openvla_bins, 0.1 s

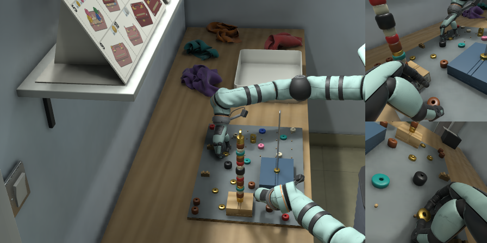R 154 125 1958, 27 87 40, -52 49 -70, 9, tips 15 22 90, 15 51 91, 5 37 61. L 267 245 1676, 33 41 85, 86 24 -45, 25, tips 13 -13 104, 13 -65 105, 5 -37 62. Base. Camera 1176, -5 -84 -54

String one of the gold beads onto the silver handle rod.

129 121 122 128 132 130 0 128 128 128 128 128 128 128 128 127 128 128 128 128 128 128 80 128 128 128 128 128 128 128 128 128 128 128 128
